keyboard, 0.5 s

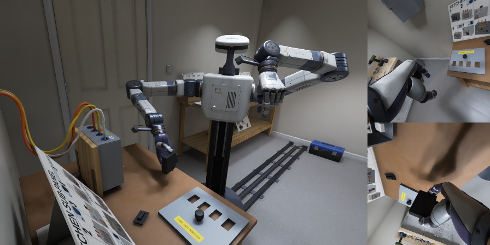R -41 389 669, 52 5 -85, 0 100 6, 70, tips 15 7 124, 24 91 125, 6 91 125, -10 42 56, -22 42 51. L 285 158 632, 0 100 0, 7 0 100, 26, tips 15 -19 125, 15 -75 125, 6 -43 74, -10 -40 66, -22 -39 59. Base. Camera 497, 1 32 95, 100 -4 0

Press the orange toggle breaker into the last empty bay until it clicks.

R> d13 f5 w12 i7 e15 l23 x15
